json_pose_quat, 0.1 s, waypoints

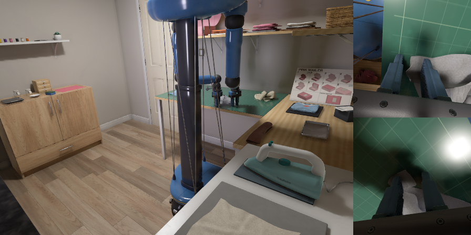R 401 -91 814, 4 -2 -100, -86 50 -5, 33. L 342 47 814, 4 0 -100, 100 0 4, 31. Base. Camera -1204 -837 1380, 70 62 -36, 64 -76 -6
{"right": {"position": [0.401, -0.091, 0.814], "rotation": [0.014, -0.499, 0.866, -0.019], "gripper": 0.033}, "left": {"position": [0.342, 0.047, 0.814], "rotation": [0.014, 0.708, 0.706, 0.013], "gripper": 0.031}, "base": [0.000, 0.000, 0.000]}

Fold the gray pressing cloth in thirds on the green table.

{"right": {"position": [0.399, -0.092, 0.812], "rotation": [0.008, -0.500, 0.866, -0.017], "gripper": 0.027}, "left": {"position": [0.342, 0.047, 0.812], "rotation": [0.015, 0.703, 0.711, 0.012], "gripper": 0.026}}
